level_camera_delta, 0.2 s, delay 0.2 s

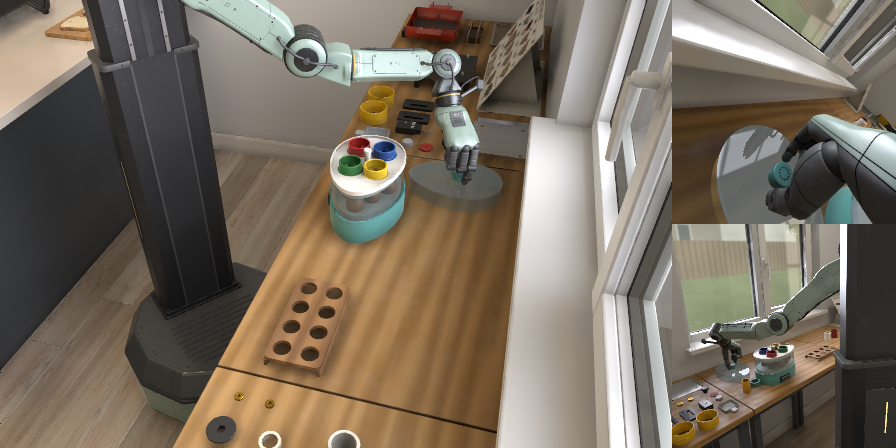R 299 891 1306, 0 100 0, 22 0 -97, 30, tips 20 22 149, 20 90 150, 8 52 89, -13 48 80. Base. Camera 957, -1 63 78, 100 1 0

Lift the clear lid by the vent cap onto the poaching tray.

R498502501501502500490t500509500i500495501m500500500r500500500 B500500500
